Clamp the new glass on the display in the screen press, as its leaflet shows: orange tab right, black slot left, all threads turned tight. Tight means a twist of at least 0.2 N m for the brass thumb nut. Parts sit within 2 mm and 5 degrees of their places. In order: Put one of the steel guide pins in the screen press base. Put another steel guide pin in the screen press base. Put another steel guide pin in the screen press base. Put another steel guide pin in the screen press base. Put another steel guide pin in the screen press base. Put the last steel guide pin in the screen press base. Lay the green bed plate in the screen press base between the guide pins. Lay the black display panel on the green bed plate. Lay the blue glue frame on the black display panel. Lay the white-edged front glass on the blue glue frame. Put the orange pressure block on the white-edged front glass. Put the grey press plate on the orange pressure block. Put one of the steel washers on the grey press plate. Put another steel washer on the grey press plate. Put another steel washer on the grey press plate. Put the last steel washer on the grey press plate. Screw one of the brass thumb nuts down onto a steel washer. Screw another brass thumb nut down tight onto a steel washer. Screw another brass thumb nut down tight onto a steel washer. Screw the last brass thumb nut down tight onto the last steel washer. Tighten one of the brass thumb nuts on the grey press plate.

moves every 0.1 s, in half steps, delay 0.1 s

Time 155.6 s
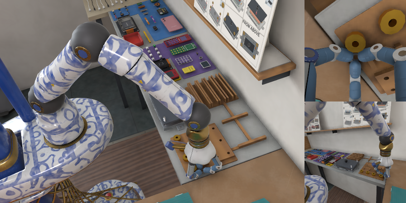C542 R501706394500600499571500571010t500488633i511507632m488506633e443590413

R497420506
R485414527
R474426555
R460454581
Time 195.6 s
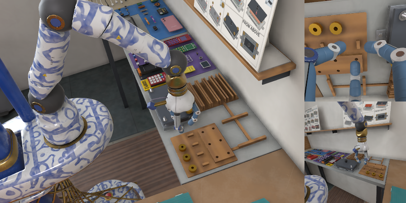C542 R490687429501600499524500597033t500475647i521512647m479512647e426573427

R493500475499396501500
R495502476500396500500
R494506478500396500500e491506459
R492512476500396500500e494508456
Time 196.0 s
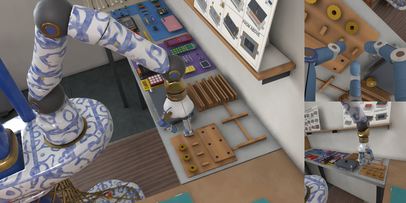C542 R489687423502600499450502586033t500475647i521512647m479512647e425574420

R492522476500398500500
R495532479500406500500
R497538486500438500500
R498534493500470500500
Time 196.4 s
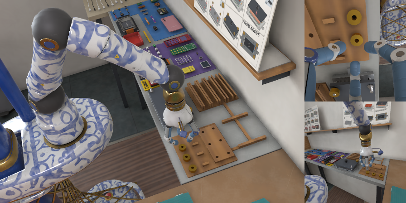C542 R488693419502600499406502533033t500475647i521512647m479512647e425577411

R499520499500490500500
hold
hold
R500500500
R500502500
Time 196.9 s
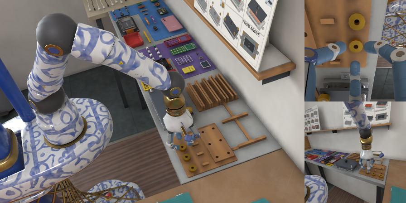C542 R487697418502600500403502526033t500475647i521512647m479512647e427579409

R500510500
R500520500
R500524500
R500522500
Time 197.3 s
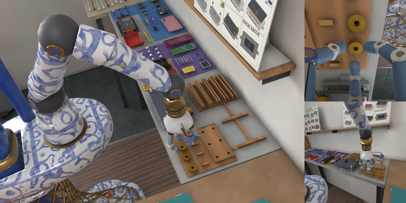C542 R488699418502600500403502526033t500475647i521512647m479512647e428580408

R499518499
R500516500
hold
R500502500
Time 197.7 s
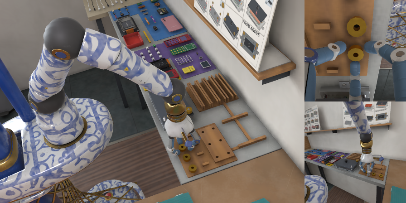C542 R487703418502600500403502526033t500475647i521512647m479512647e431582408

hold
Rt500504500i497498500m503499500
Rt500506500i495497500m505497500
Rt500506500
Rt500506500i495497500m505497500
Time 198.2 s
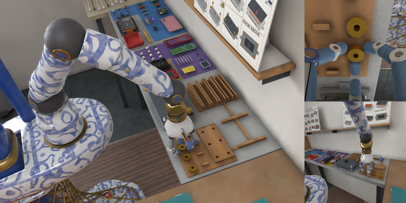C542 R487703418502600500403502526027t500479647i519511647m481511647e431582408

Rt500506500i495497500m502499500
Rt500503498i496498498m504498498
Rt500507496i490494495m510494495
Rt500511494i485491491m515491491
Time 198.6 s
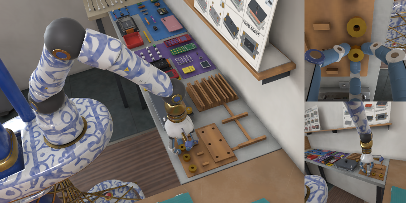C542 R487703418502600500403502526022t500483648i516510648m483510647e431582408

R500496500t500512494i485491491m516491491
R500472500m515492492
R500442503
R493420516500494500500
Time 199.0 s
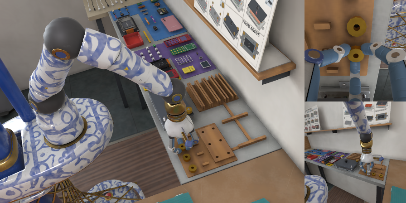C542 R488701418502600500403502526019t500483646i516509646m485509646e430581408

R487416537500488500500
R477442566500480500500
R468472590501472501500
R464492603501466501500
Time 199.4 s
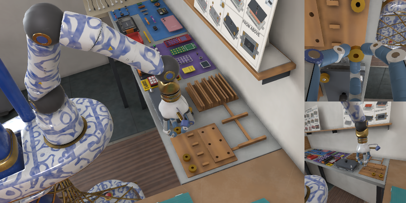C542 R485686426503600499402503518019t500483646i516509646m485509646e420573414

R464498606501466501500
R463500605501466501500
R464500603501466501500
R464500603501468501500
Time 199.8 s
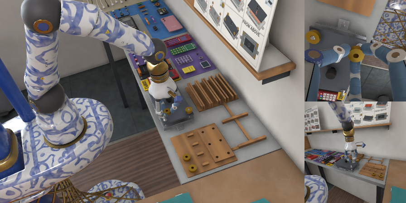C542 R477685448502600500400502493019t500483646i516509646m485509646e418570422

R463500605501468501500
R464500603500468500500
R464500603501466501500
R465504599501468501500
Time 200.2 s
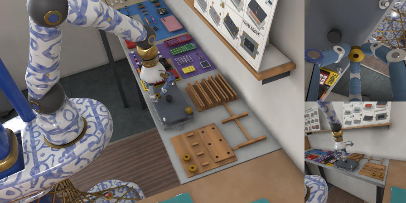C542 R468685473502600500406502467019t500483646i516509646m485509646e422570431

R469508592501472501500
R478518562501480501500
R490526529501490501500i484491491m515494493
R499520507
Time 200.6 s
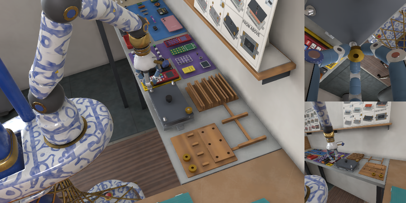C542 R462687488501600500413501451019t500483646i516509646m485509646e427573436

R500508503501500499500
hold
R499498499
hold
